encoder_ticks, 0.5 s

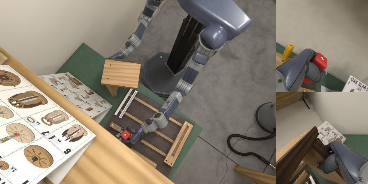R joints 41 13 -73 110 -24 -45 112, 548 -21 1067, 62 72 -32, 76 -65 3, 22, tips 15 25 125, 21 62 125, 5 62 125, -13 61 122, -28 60 109. L joints 30 37 -12 73 50 -40 41, 712 309 1101, 67 -70 -25, -72 -69 0, 11, tips 15 -27 122, 21 -59 123, 5 -48 123, -12 -53 121, -27 -70 109. Torso joints 656. Base. Camera 632 376 2103, -14 -20 -97, -82 57 0
2514,2201,1217,3295,1778,1539,3326,22,15,25,125,21,62,125,5,62,125,-13,61,122,-28,60,109,2389,2467,1907,2879,2612,1597,2517,11,15,-27,122,21,-59,123,5,-48,123,-12,-53,121,-27,-70,109,656,0,0,2048

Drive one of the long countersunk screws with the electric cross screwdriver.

2514,2202,1218,3298,1784,1532,3326,7,21,64,108,20,43,118,4,54,122,-12,56,120,-28,58,109,2389,2472,1908,2889,2599,1587,2532,0,16,-50,117,21,-52,121,5,-47,122,-12,-49,119,-26,-66,108,656,0,0,2048
